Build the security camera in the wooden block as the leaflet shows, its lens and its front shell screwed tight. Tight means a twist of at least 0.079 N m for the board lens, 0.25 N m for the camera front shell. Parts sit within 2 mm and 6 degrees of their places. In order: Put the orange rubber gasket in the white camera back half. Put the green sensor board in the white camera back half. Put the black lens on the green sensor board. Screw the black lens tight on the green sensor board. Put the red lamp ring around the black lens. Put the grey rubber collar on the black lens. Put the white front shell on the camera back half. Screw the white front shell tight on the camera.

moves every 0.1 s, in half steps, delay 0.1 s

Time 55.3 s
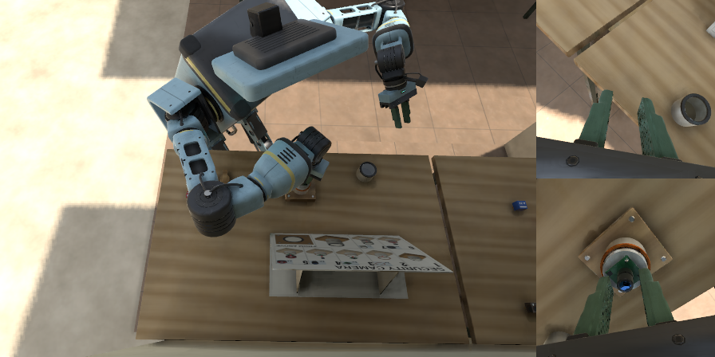C565 R533733356500600500407500537029e473668307 L616719400538574444417500444028e610698504

R500500500500394500500e500512496
R500500500500392500500
R500500500499392498500
R500500500499392498500
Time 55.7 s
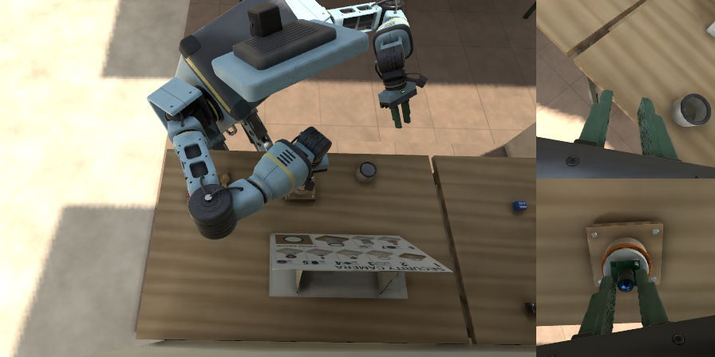C565 R533733356500600500408500461023e474672306 L616719400538574444417500444028e610698504

R499500498500392500500e501512497
R499500498500394500500
R500500500500394500500
R500500500499392498500
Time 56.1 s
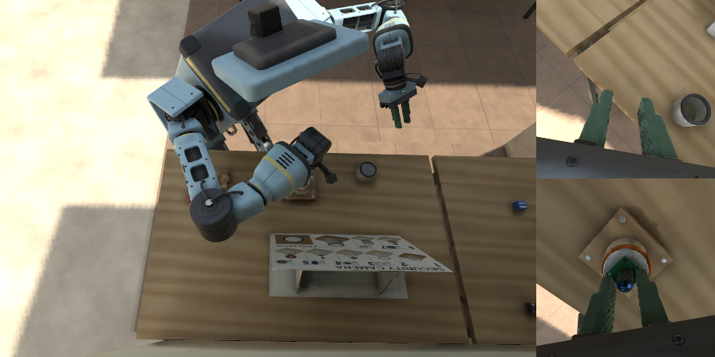C565 R533733356500600500464500407023e474675305 L616719400538574444417500444028e610698504

R500502500499392498500e502510499
R500500500500392500500
R500500500500392500500
R500502500500392500500
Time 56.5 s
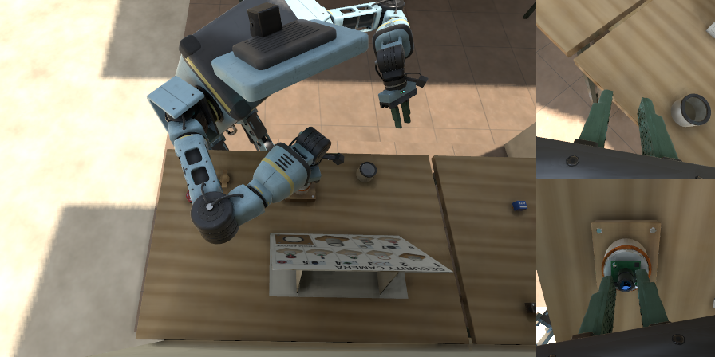C565 R533733356500600500543500410023e474678305 L616719400538574444417500444028e610698504

R500500500499392498500e501510497
R500500500499392498500
R500498500500392500500
R500500500500392500500e502512499
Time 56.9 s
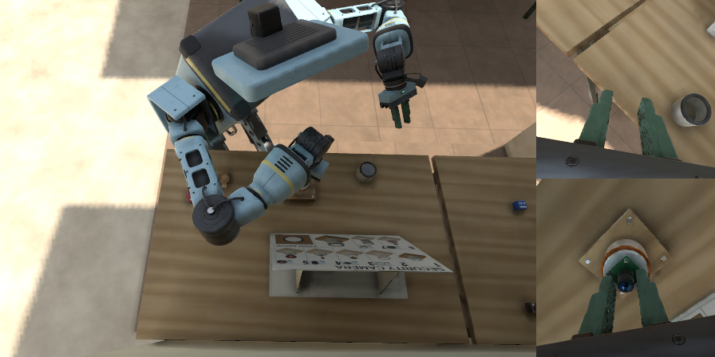C565 R533733356500600500595500469023e475681305 L616719400538574444417500444028e610698504

R502502499500392500500
R500500500500392500500
R500500500500392500500e502510499
R500500500499392498500
